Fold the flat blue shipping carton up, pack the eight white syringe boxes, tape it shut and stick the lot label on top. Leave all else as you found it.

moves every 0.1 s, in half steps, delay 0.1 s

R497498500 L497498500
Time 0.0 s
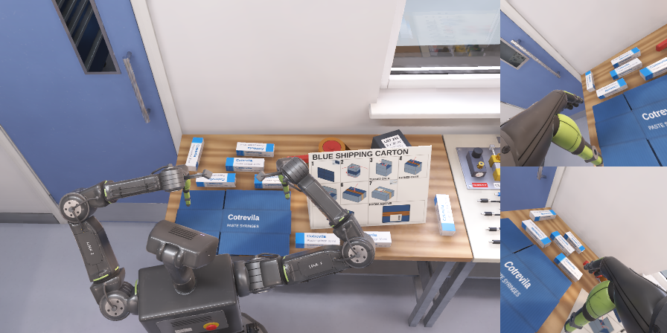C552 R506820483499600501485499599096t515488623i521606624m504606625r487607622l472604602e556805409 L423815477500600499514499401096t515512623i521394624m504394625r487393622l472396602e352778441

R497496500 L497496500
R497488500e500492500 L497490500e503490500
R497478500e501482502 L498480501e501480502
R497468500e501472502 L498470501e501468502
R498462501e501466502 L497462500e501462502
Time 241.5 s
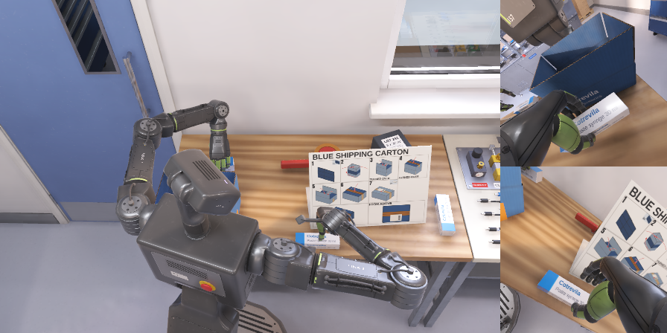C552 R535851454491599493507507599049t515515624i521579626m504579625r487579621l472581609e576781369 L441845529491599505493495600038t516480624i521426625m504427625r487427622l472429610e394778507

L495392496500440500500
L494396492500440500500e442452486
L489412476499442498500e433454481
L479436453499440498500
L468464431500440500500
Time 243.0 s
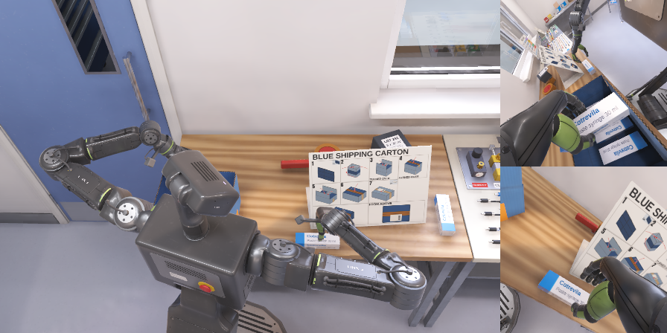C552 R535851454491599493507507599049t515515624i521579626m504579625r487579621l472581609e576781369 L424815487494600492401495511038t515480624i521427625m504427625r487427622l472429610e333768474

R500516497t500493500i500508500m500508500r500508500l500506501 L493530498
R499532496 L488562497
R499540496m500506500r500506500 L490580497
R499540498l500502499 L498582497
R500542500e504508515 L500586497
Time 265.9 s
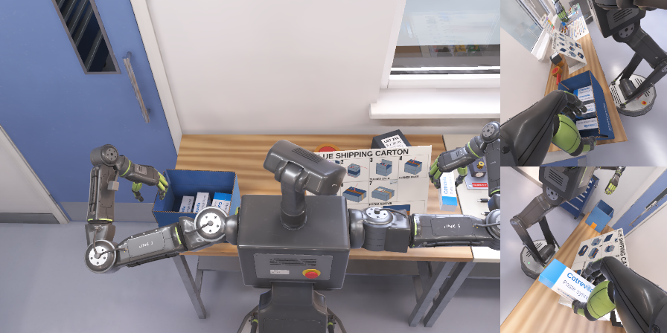C552 R634809467504599490401505510039t515519624i521573626m504572625r487571621l472570609e642772401 L397807464494599490402493480049t515486624i521422625m504421625r487421622l472419610e376785401

R489492496502500499500 B484530500
B480538500
B477545500
B474550500
B472555500
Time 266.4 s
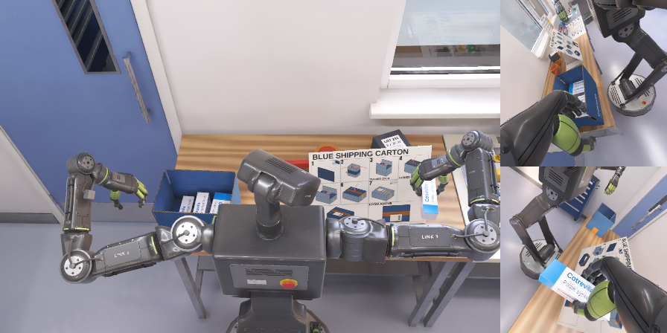C552 R616809459504599491401505511039t515519624i521573626m504572625r487571621l472570609e624772393 L378807456495599490402493480049t515486624i521422625m504421625r487421622l472419610e358785393

B471558500
B470560500
B469560500
B470559500
B471556500
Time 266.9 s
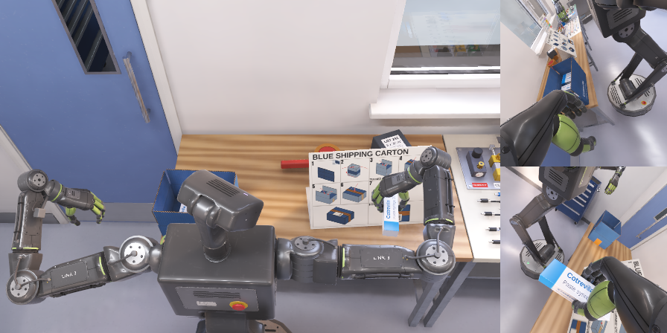C552 R586809446504599491401505511039t515519624i521573626m504572625r487571621l472570609e591772380 L348807444495599490402493480049t515486624i521422625m504421625r487421622l472419610e325785379

B473552500
B476547500
B479542501
B483534501
B487526500
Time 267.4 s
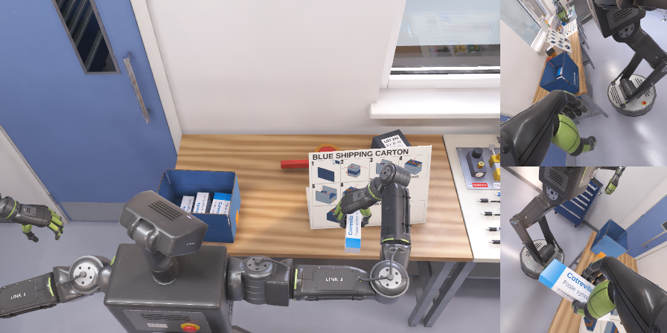C552 R553808433505599491401506510039t515519624i521573626m504572625r487571621l472570609e562772368 L316807430495599490402493480049t515486624i521422625m504421625r487421622l472419610e296785367

B491517499
B495508500
hold
hold
hold
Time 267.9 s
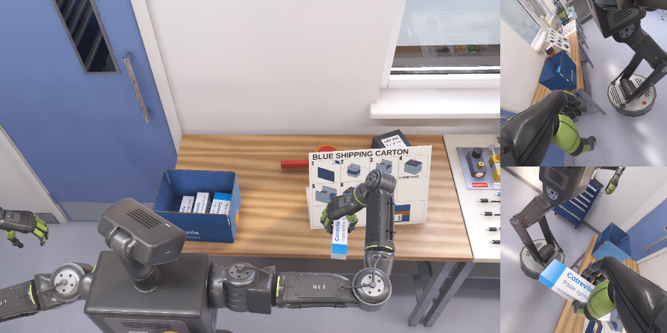C552 R545809429505599491401505510039t515519624i521573626m504572625r487571621l472570609e554772364 L307807426495599490402493480049t515486624i521422625m504421625r487421622l472419610e288785363

hold
hold
hold
hold
hold
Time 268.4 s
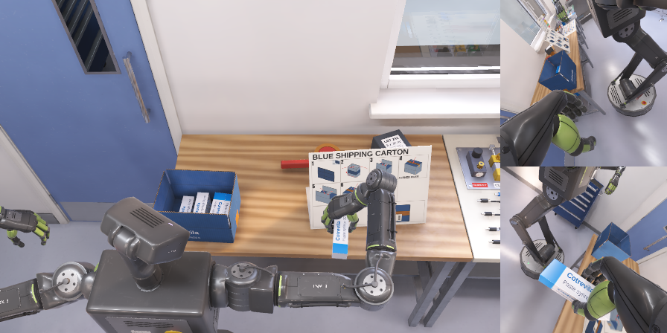C552 R546809429504599491401505510039t515519624i521573626m504572625r487571621l472570609e554772364 L308807427495599490402493480049t515486624i521422625m504421625r487421622l472419610e288785363

R456502521 L538508534502506499500t500502500i500497500m500498500r500498500l500498500
R406504541 L574518567503512498500t500514500i500485500m500486500r500486500l500490499
R386504552 L587524582503514498500t500525499i500474499m500474500r500479500l500481494
R389504552 L586524583505514496500t500523499i500478499m500477500r500477499
R390504551 L586522580505514496500l500488494
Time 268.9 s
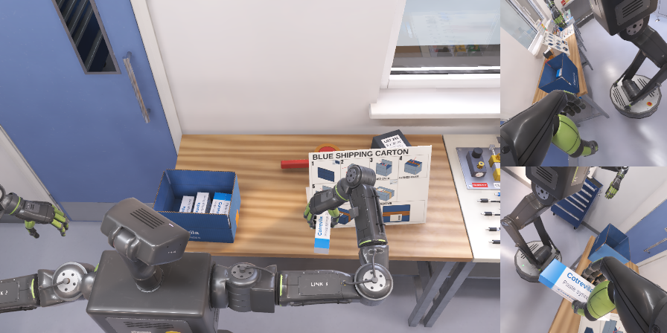C552 R530810436505599491401506510039t515519624i521573626m504572625r487571621l472570609e554774370 L320811438495600492401494487077t515499625i521406626m504407626r487408623l472407608e286781373

R391504548 L588522576505514496500l499493497
R391504545 L590522575506512495500r500498500l499494497
R388504545e483524581 L589522578506512495500
R390504546 L588522576506514495500
R390502546 L588522576508514497500e540476605
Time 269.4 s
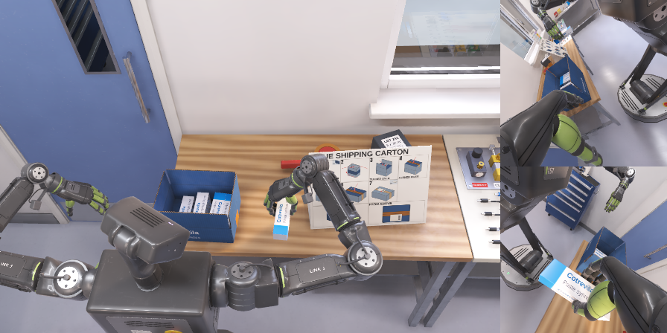C552 R500811450505599490401506510039t515519624i521572626m504572625r487571621l472570609e551782390 L344817460497600495400497499096t515512623i521394624m504394626r487393622l472396602e289772400

R390504546 L588522576508514497500e550476605
R391504545t499520496m500493498l500499500 L582518571506512495500
R390504544 L553510543505508496500
R393500544
R389502542e432504582
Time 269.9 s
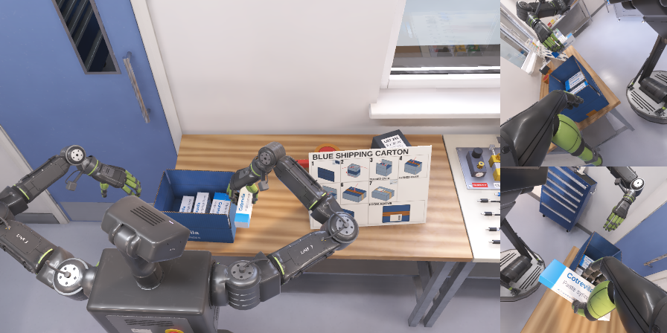C552 R470813463504599490401505510039t515519624i521572626m504572625r487571621l472570609e539787415 L365823479500600499401500511096t515512623i521394624m504394626r487393622l472395602e300768423

R387502543e425500577 L498496497
R390502546e416500574
R394504548e409498569
R394506548e406494561
R394504546503500500500
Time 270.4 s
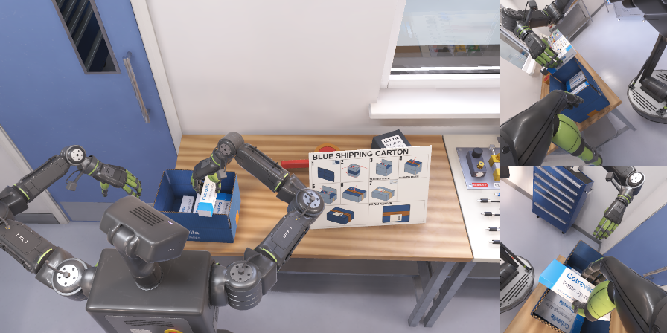C552 R439814476504599490401505510039t515519624i521572626m504572625r487571621l472570609e517787437 L364823479500600500401500511096t515512623i521394624m504394626r487393622l472395602e300768423

R394502546
R401502542 L502498496
R441502525
R483500508
hold
